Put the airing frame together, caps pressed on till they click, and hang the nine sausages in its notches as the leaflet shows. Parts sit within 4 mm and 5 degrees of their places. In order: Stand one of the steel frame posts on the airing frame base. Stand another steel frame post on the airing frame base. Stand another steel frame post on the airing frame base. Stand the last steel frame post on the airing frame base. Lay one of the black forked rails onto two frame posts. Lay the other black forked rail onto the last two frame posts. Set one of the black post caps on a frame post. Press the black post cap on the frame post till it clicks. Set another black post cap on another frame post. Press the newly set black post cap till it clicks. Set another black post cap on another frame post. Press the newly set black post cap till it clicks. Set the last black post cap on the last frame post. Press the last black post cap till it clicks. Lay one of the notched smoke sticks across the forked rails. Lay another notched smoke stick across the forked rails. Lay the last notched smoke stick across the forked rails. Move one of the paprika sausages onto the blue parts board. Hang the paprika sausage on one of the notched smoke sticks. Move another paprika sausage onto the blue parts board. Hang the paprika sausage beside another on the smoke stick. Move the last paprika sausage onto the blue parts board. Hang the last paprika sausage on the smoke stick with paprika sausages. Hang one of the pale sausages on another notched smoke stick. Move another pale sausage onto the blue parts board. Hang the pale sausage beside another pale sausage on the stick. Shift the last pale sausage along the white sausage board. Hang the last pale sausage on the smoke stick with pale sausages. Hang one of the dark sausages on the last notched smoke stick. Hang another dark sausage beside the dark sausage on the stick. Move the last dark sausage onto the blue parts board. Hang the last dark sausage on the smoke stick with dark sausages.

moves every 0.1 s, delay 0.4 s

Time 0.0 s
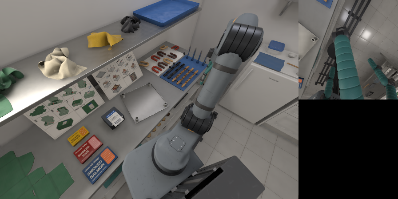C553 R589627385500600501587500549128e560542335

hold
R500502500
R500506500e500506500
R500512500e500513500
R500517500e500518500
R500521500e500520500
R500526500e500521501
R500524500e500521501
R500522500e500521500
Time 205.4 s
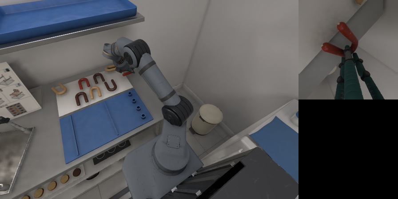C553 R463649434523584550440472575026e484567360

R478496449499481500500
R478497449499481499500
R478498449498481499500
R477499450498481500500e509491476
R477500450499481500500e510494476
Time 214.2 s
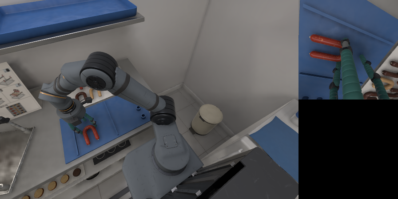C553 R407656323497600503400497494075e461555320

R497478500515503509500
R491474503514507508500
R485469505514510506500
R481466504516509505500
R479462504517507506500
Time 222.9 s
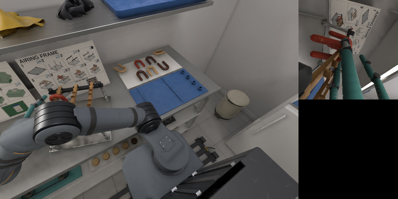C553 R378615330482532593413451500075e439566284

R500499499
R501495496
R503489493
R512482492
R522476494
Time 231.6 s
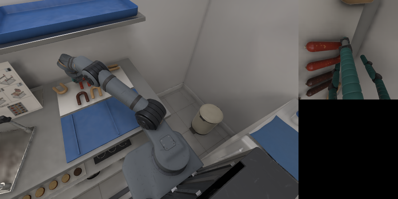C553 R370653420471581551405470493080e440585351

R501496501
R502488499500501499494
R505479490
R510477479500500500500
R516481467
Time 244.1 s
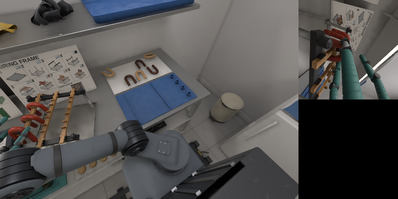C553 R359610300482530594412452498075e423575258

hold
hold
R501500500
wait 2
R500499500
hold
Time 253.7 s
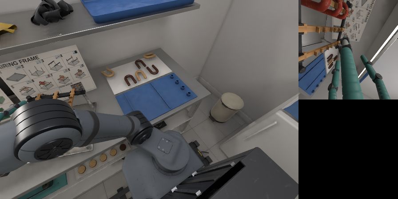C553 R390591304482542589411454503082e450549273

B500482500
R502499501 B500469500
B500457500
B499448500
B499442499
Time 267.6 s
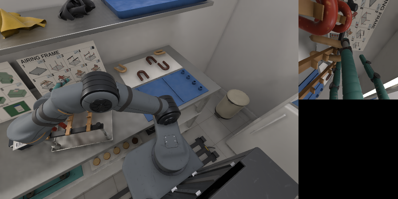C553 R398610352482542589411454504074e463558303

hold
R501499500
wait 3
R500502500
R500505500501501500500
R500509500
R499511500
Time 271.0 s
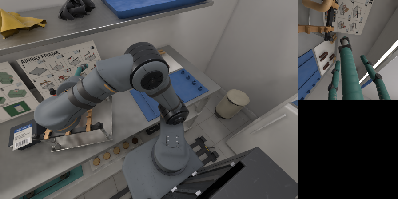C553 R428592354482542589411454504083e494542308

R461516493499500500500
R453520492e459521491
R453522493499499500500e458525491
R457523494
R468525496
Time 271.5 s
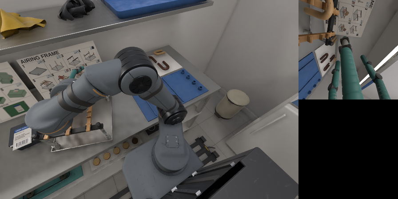C553 R418596352483543589411454505083e483546306

R481526500
R491522506
R496517510
R498513510
R498509507
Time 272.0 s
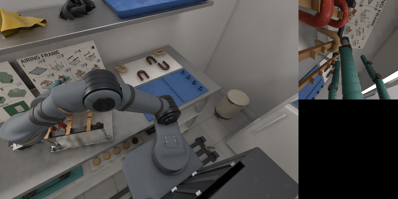C553 R399609350484543589411455506083e464558302

R499504504
hold
hold
hold
R500500500500500500489
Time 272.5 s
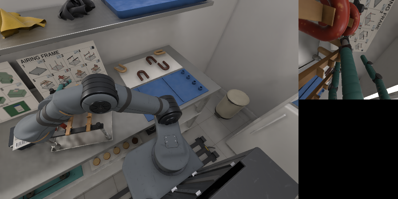C553 R397616354483543589411454505083e462561303

hold
hold
hold
R500497500
R500494500
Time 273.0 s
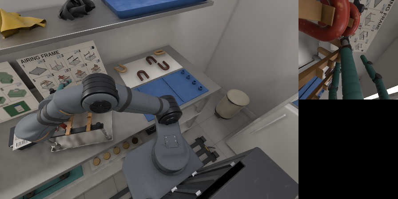C553 R397615354482543588411454505077e462561304

R500492500
R500493499
R500496499
R500498500
hold
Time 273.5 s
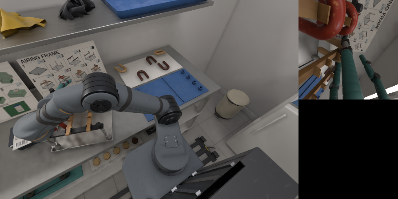C553 R397614354483543588411454505074e463560304

hold
R500501501498500499500
R500503501496500499500
R499505501495500499500
R500506501495500499500
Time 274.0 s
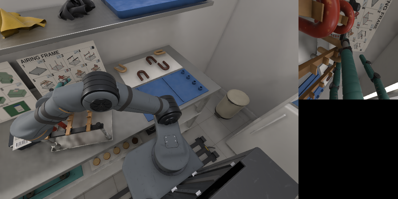C553 R397612354483543588411454505074e463559304

R500506501
R500506501
hold
hold
hold
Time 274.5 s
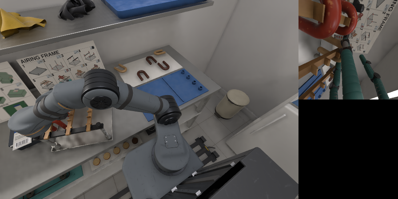C553 R397615355483550585410456508074e463559306

R500500500500500500508
hold
hold
R501499499
R501495496
R503489493
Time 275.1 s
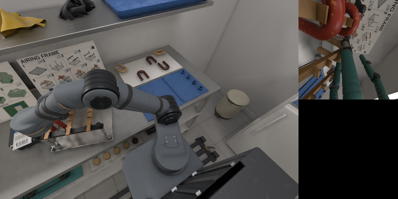C553 R397616355483550585410456508076e463559306

R511482493
R520475495
R533472502
R543473508
R547473511
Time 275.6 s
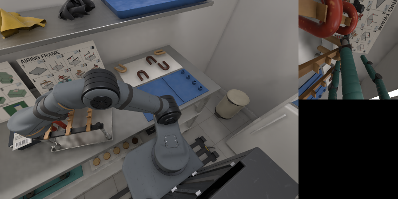C553 R398613353483550585410456508083e464558305

R545474510
R535480508e536488506
R524486506
R512493503500501499500
R503499501
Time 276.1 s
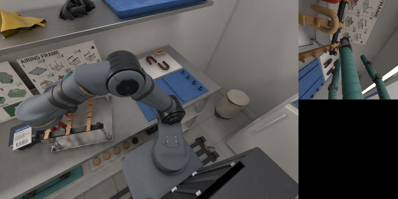C553 R419597355482550585411456507083e488544309

hold
R500500500
R501501502499500500460
R503508512497500500460
R507516524495500499460
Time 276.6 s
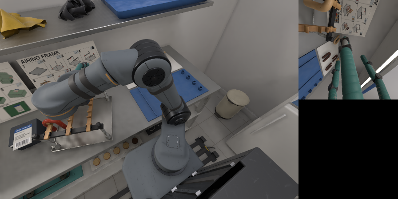C553 R428593357483550585410457508083e496542310

R510524535492500498460
R512529542490500498500
R513531544490500498500
R514531544489500498500
R513531543489499499500
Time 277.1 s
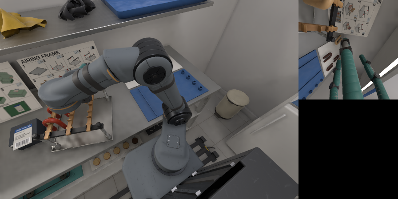C553 R430597364484555582410458510066e498542314

R513532543489499499500
R514533542490500499500
R514534542490500499500
R514534541490499498500
R513534541490499498500
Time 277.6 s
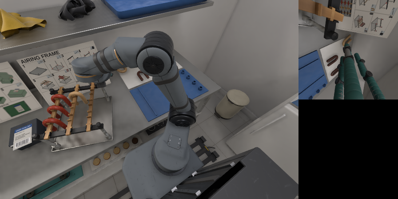C553 R436613386487569571408464518038e501543323

R513535540491500499500
R513534541491500499500e493521536
R511529544491499499500e492523539
R509523547491500499500e489526542
R504515551491500498500
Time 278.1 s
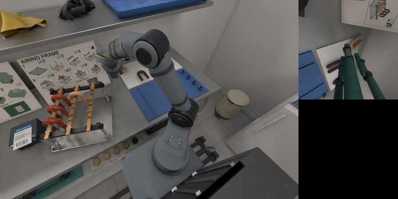C553 R445634412490583555407473525038e496551342

R501508552492500498500
R500503546494500499500
R500501535496500500500
R499499519
R499499506
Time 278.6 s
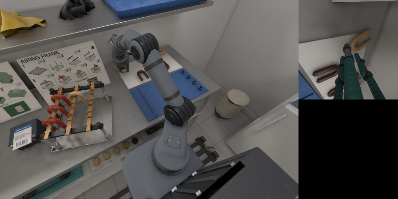C553 R449646438493592539406481529038e488566366

hold
hold
R498504501500499500500
R497510501
R497516502500499500500
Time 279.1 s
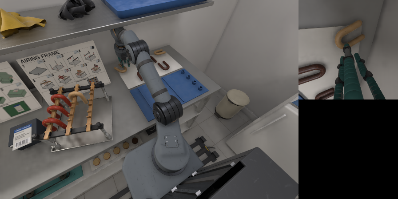C553 R450646450494594533406483530038e484574374

R496519502500498500500
R497517502
R497511501501499500500
R499505500
R500501500
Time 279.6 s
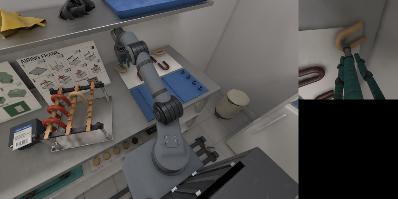C553 R449652450493594533406483529038e483577376

hold
hold
R500500501500500500484
hold
hold
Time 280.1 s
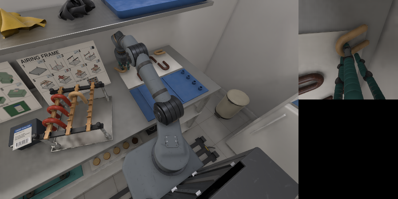C553 R448656451493594534405483527038e483579376

R500501499
hold
R500500499
R500495500499500500493
R502489499500501500500
R506484493500504500500
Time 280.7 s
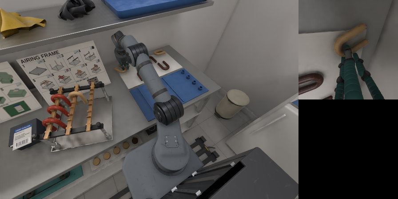C553 R448656451493594534405483527028e483578376

R512483486500507500500
R519486478500511500500
R523493470499515500500
R526497464499518499500e517478477
R528499461499519499500e516479477
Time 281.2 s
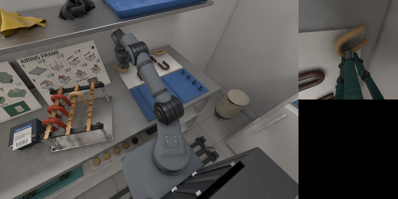C553 R449652449494594534406483530027e484575374

R529500460499519500500e516479477
R528500459498520500500
R527498460498520499500
R525497462499519499500
R523496466499520499500
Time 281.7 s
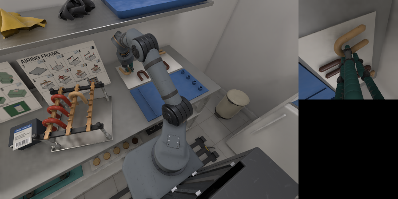C553 R461648433503594535419482555027e493561362

R521495471499520499500
R518496476499519499500
R515498479499519500500
R514499483499520500500
R513499485499520499500
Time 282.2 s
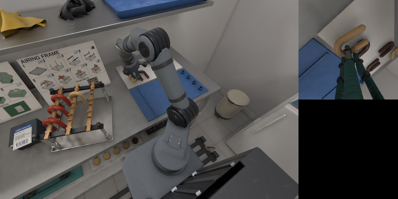C553 R477646410516594531448482583027e501551349

R511500486499519499500
R511500487500519500500
R511500487500519500500
R510500488500519500500
R509501489500519500500
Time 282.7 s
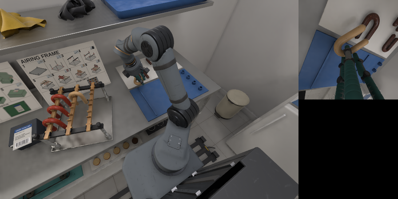C553 R485645400527594522482483597027e502549346

R509502490500519500500
R509502491500519500500e502505505
R508501492499519500500e504505505
R507501493499519500500
R506502494500519500500
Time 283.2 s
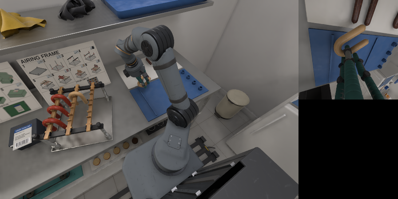C553 R491646393532594511518483597027e503549347

R506503494501519500500
R506502494500519500500
R506502495500519500500
R505502497500518500500
R504501498500518500500
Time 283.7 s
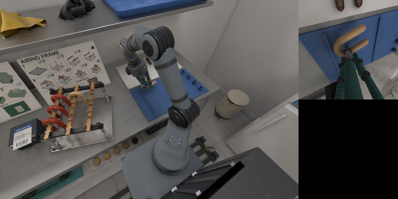C553 R495647389534594498552483584027e504551350

R504501498500519500500
R504502498500519500500
R504501498500519500500
R503500499500519500500
R503500499501518500500
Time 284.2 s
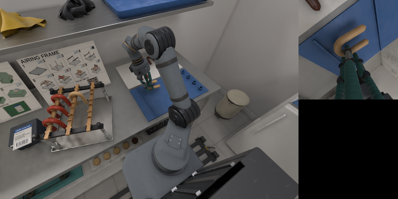C553 R497648387531594487576483562027e505553354

R503501499500519499500
R503501499500519500500
R503500500500519500500
R503500499500519500500
R503500499500517500500
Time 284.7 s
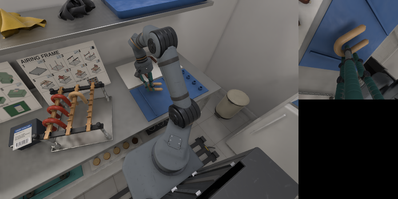C553 R499648386524594476595483527027e509554358

R503500500501515500500
R502500500501511500500
R501500499500507500500e506503501
R500500500500504500500
R500500500
